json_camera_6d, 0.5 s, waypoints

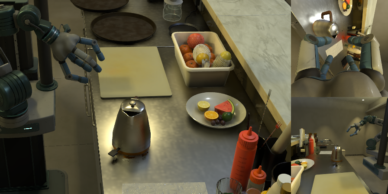R -179 -97 1622, 72 58 38, 43 6 -90, 71, tips 0 -44 157, 46 0 157, 0 46 157, -46 0 157. Camera 1169, 5 -83 -56
{"arm": {"position": [-0.179, -0.097, 1.622], "rotation": [0.546, -0.810, 0.213, 0.433, 0.056, -0.900], "gripper": 0.071, "thumb": [0.000, -0.044, 0.157], "index": [0.046, 0.000, 0.157], "middle": [0.000, 0.046, 0.157], "ring": [-0.046, 0.000, 0.157]}}

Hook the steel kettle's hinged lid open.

{"arm": {"position": [-0.133, -0.085, 1.627], "rotation": [0.359, -0.768, 0.530, 0.574, -0.266, -0.774], "gripper": 0.075, "thumb": [0.000, -0.047, 0.157], "index": [0.047, 0.000, 0.158], "middle": [0.000, 0.047, 0.158], "ring": [-0.047, 0.000, 0.158]}}
